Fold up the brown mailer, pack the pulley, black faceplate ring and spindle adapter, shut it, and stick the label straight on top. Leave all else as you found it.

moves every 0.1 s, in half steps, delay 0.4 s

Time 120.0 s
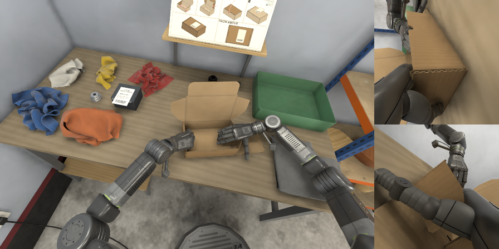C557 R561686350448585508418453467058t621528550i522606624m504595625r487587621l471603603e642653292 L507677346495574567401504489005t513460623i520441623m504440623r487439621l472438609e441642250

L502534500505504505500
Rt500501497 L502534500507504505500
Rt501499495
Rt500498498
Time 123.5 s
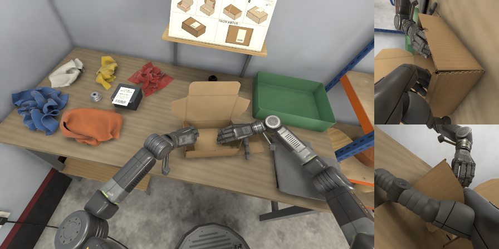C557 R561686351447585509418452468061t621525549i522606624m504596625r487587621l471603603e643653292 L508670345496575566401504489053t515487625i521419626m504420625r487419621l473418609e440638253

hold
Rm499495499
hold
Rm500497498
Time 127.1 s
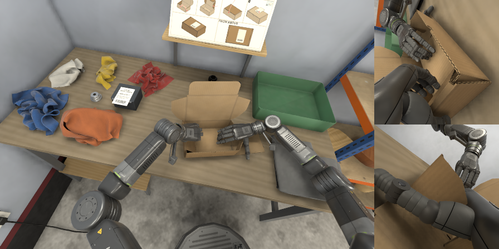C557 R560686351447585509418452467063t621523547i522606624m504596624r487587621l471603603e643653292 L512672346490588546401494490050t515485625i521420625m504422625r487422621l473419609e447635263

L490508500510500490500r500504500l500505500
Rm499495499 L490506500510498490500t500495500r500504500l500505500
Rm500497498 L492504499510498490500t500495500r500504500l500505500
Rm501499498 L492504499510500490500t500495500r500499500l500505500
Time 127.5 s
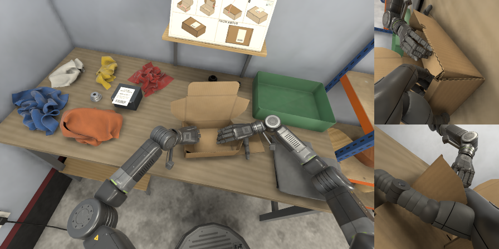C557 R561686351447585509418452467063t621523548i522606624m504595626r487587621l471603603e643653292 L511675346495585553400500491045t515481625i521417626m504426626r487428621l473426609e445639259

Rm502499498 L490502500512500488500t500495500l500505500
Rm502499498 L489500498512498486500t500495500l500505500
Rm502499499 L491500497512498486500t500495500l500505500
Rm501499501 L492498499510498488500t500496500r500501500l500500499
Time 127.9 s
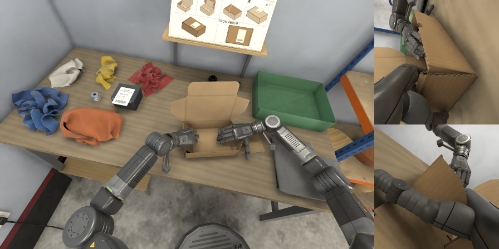C557 R560686351447584508419452467063t621523548i522606624m503595626r487587621l471603603e643653292 L509676346500581558401506491041t515476625i521417626m504423626r487431621l473431609e442641254

Rm500500502 L492498499510498490500t500498500
Rm498500502 L492496499508496490500t500489497i500506500m500504499r500498500l500489500
Rm497500502 L494498499509498492500t502478492i500512499m500508498
Rm497499502 L494500501t503472487i500517498m500510497r500500499l500491500
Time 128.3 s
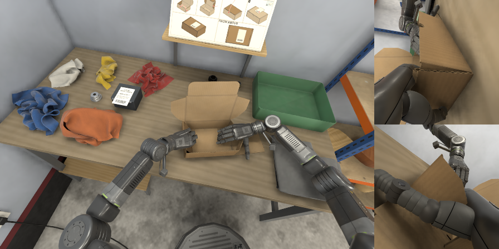C557 R560686351447585509418452467062t621523548i522606624m505594624r487587621l471603603e643653292 L508677346506576565402516491036t515470625i521417626m504423626r487428622l472436609e441644249

Li500513498m500510497
Rm499498501 Lt502474488i500513497m500512497r501504499l500501500
Rm501497499 L500502500503502504500
Rm503498498 L500506500503502506500
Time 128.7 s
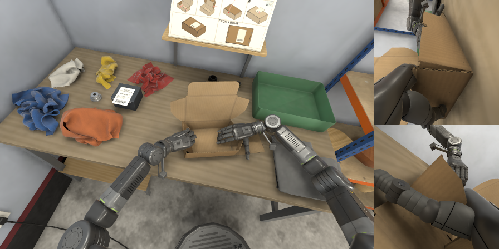C557 R561686351447585508418452467063t621523548i522606624m504595626r487587621l471603603e643653292 L507676346510571570403523491028t516465624i521421626m504424626r487426622l472427610e440646246

Rm505500498 L500508500501502506500t502474488i499511498r500503500l500501500
Rm506499498 L502510500501502506500
L502514500501502508500l500501500
Rm501498500 L502518500502502510500
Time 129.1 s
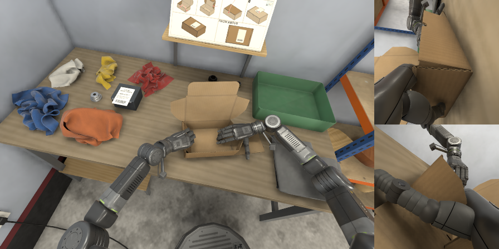C557 R561686351447585508418452467063t621523548i522606624m502595627r487587621l471603603e643653292 L507676346509571570403522490022t516463623i521425625m504427625r488428621l472425609e440646246

Rm497498501 L502520500500502512500
Rt501499497m494498503 L502524500500500512500
Rm494496503 L502526500500500512500t502476489i500512498r500503499l500501500
Rt500499496m494496502 L502528500500500512500t503475488m501508498
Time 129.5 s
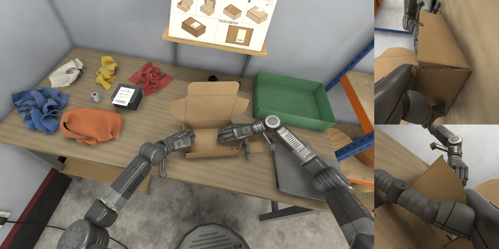C557 R560686351447585509418453467063t621523548i522606624m508595624r487587621l471603603e643653292 L507676346506571570402518490021t516462623i521425625m504427625r488429621l472426609e440645247

Rt500501496 L502532500498500513500
Rm500496500
Rt500500499m504497498 L502532500
Rt500501500m506500498 L502532500499500506500
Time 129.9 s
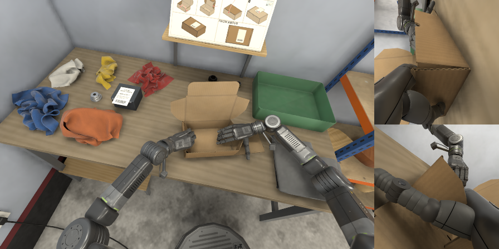C557 R560686350447585508418452467064t622522546i522606624m503595626r487587621l471603603e642653292 L507676346502571570401512491020t516462623i520425625m503428625r488430621l472427609e440644248

Rm506501498
Rm506501498
L502528500t502482493i500508499m500506499l500501500
Rt500501499m501500500 L504512499499500504500t500495498i500502500m500502500r500501500l500501500
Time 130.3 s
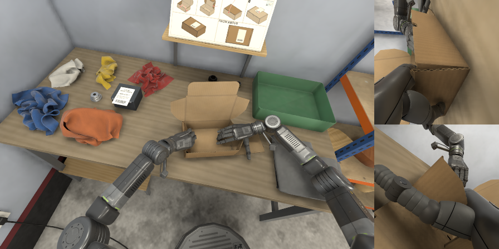C557 R560686350447584508419452467062t622523542i522606624m500594627r487587621l471603603e642653292 L507676346500571570401509491020t516462623i520425625m504428624r487431621l472427609e440644249

Rm497499502 L504490501t500501500i500499500m500499500r500499500l500499500
Rt500500498m494496503 L504466501t500501500r500498500l500498500e495480507
Rm494494503 L506442501502498502500l500499500e493472507
Rm494494503 L508422499502496498500r500499500
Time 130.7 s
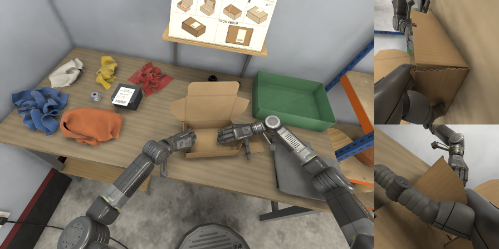C557 R560686350447585508418452467062t622524543i522606624m507595624r487587621l471603603e643653292 L507676346499571570401508491020t516462623i520425625m504428624r487431621l472427609e440644249

Rm496492502 L515420493497492496500m500501500r500502500l500501500
Rm499491501 L528430485493480493500t500496499m500502500
Rm504491499 L540450476488470490500t500494498i500502500m500503500
Rm506496499 L546470471485464486500t500502499m500503500
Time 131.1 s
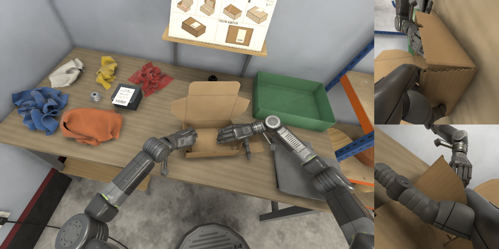C557 R561686350447584509419452467062t622524541i522606624m503596626r487587621l471603603e643653292 L508671346498572569401507490026t516466624i520424625m503427624r487429621l473427609e440641250

Rt500500501m506500498 L549482469487464484500t500510501i501503501r500499501
Rm506501498 L554490460487462484500t499512502i501503501m500501501
Rm506501498 L558494451489462484500i501504501m500500501
Rm504500498 L567498441489462484500t500505501r500499500
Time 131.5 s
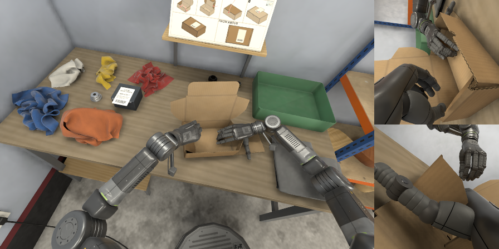C557 R560686350447584508419452467061t622524540i522606624m500594627r487587621l471603603e643653292 L512657343493575566403511478022t516464623i520425625m504429624r487431621l473427609e440637253

Rm500499500 L573502432491464483500i500502500
Rm496497501 L578506425493466485500
Rm494495503 L578512423493468485500t500501500
Rm494494503 L571526430496472487500
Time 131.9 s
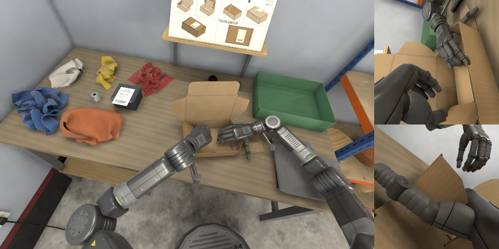C557 R560686351447584509418452468062t622524541i522606624m507596624r487587621l471603603e643653292 L522655335486581557413517453029t515474624i521428626m504431625r487430622l473427609e445641257

Rm494494503 L560540447496478489500
Rm497494502 L539556471497486494500e540542497
Rm500494501 L525564489e518532487
Rm505495499 L511560504
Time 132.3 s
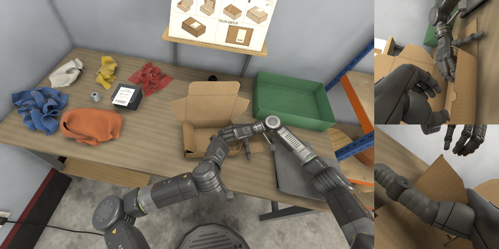C557 R561686351447584509418452468062t622524541i522606624m505596625r487587621l471603603e643653292 L537656320483586549429523434031t515476625i521430626m504430625r487429621l473427609e457650264

Rm506499499 L506546511500500500500
Rm506501498 L501530518
Rm506502498 L500516522
Rm505502498 L496506525
